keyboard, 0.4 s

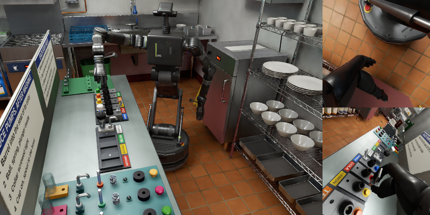R -353 646 1382, -7 100 -1, 29 1 -96, 14, tips 16 34 124, 24 63 125, 6 62 125, -10 42 56, -22 42 51. L 400 1277 2101, 12 68 72, 11 -73 67, 96, tips 15 12 123, 21 -106 124, 4 -106 125, -13 -107 122, -28 -104 102. Base. Camera 1705, 1 50 87, 100 -2 0

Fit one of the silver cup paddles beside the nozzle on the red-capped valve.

R> d74 f16 s44 e1 x14
